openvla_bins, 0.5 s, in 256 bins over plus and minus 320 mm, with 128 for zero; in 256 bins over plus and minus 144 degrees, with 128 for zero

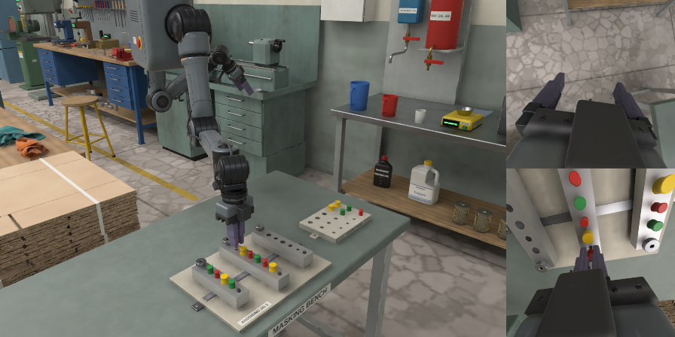R -46 193 1147, 2 92 39, -71 29 -65, 11. L -37 -375 2014, 52 65 55, 44 35 -83, 94. Base. Camera 1526, -2 -92 -39

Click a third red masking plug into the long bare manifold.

128 129 128 128 128 128 0 128 128 128 128 128 128 255 128 128 128
